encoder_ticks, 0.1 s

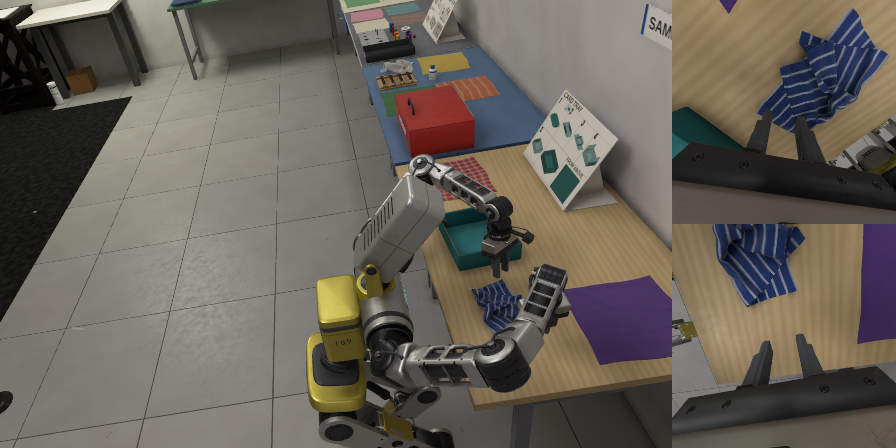R joints 129 36 -117 99 -54 77 -40, 430 -127 907, -1 15 -99, 100 6 0, 33. L joints 123 41 -110 106 -63 78 7, 418 132 884, 2 -14 -99, -79 -60 7, 31. Torso joints 227. Base. Camera 12 -1025 2006, -4 80 -59, 99 -7 -15
3521,2454,714,3178,1436,2926,1589,33,3445,2511,794,3253,1334,2937,2127,31,227,0,0,2048

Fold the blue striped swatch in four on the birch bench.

3486,2415,728,3159,1435,2897,1591,33,3426,2529,807,3257,1318,2940,2018,31,227,0,0,2048
